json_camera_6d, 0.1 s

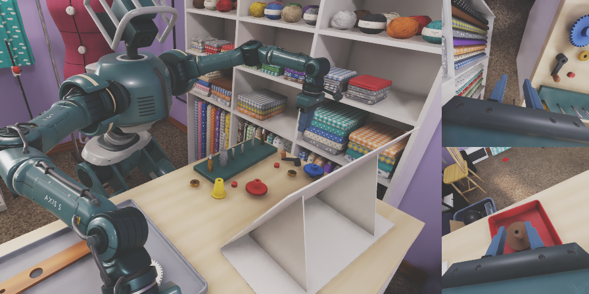R -74 311 341, 30 94 -16, -88 21 -42, 40. L 299 -74 997, -5 87 50, -72 32 -62, 35. Base. Camera 520, 4 -86 -51
{"right": {"position": [-0.074, 0.311, 0.341], "rotation": [0.361, -0.268, -0.893, -0.881, 0.214, -0.421], "gripper": 0.040}, "left": {"position": [0.299, -0.074, 0.997], "rotation": [0.690, 0.389, -0.610, -0.722, 0.316, -0.615], "gripper": 0.035}, "base": [0.000, 0.000, 0.000]}

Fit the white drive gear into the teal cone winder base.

{"right": {"position": [-0.082, 0.278, 0.354], "rotation": [0.420, -0.167, -0.892, -0.861, 0.238, -0.450], "gripper": 0.040}, "left": {"position": [0.299, -0.074, 0.997], "rotation": [0.690, 0.389, -0.610, -0.722, 0.316, -0.615], "gripper": 0.035}, "base": [0.000, 0.000, 0.000]}
